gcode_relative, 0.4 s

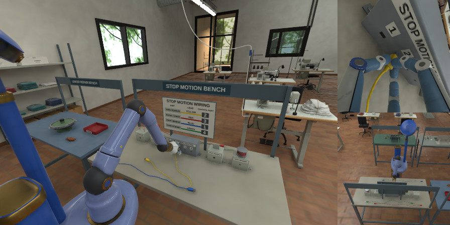R 657 -101 911, 79 -6 -60, 21 -90 38, 7, tips 0 -14 145, 3 1 139, -13 8 145. Base. Camera -236 -474 1604, 84 40 -37, 42 -91 -5

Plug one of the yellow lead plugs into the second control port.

G91 G1 X0.0 Y0.0 Z-0.3 A0.0 B0.0 C0.0 S7.1
M100 (thumb) 1.0 -20.4 11.8
M100 (index) 5.8 2.7 3.3
M100 (middle) -21.0 22.1 17.9
